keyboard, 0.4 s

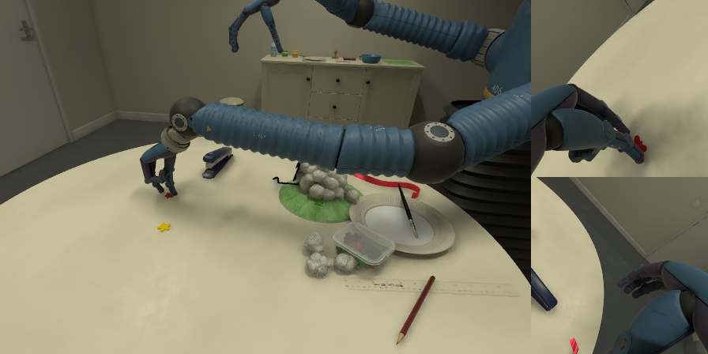R -22 94 968, 0 100 0, -99 0 16, 116, tips 15 -27 139, 23 111 142, 6 111 142, -11 111 137. L -250 413 676, 0 100 0, 95 0 -31, 7, tips 17 -25 144, 15 -61 142, 6 -34 82, -9 -32 70. Camera 433, 1 48 88, 100 -2 0

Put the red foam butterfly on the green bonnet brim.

L> a2 f1 w1 x1
